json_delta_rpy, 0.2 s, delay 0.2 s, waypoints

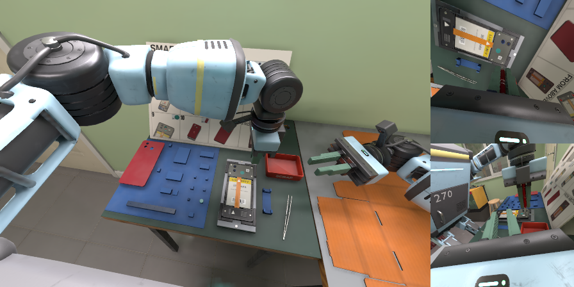R 477 -191 109, -32 95 0, 95 32 0, 20. L 509 -53 72, 0 0 -100, 100 10 0, 10. Base. Head 9 49. Camera 223 12 437, 65 10 -75, 15 -99 0

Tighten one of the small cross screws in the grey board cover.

{"right": {"position": {"x": 0.5, "y": -0.3, "z": 1.9}, "rotation": {"roll": -0.4, "pitch": 0.3, "yaw": -0.1}}, "left": {"position": {"x": 0.0, "y": -0.5, "z": 1.7}, "rotation": {"roll": 0.1, "pitch": 0.1, "yaw": 55.3}, "grip": 0.00}, "base": {"forward": -0.1, "left": 0.0, "turn_left": 0.0}}
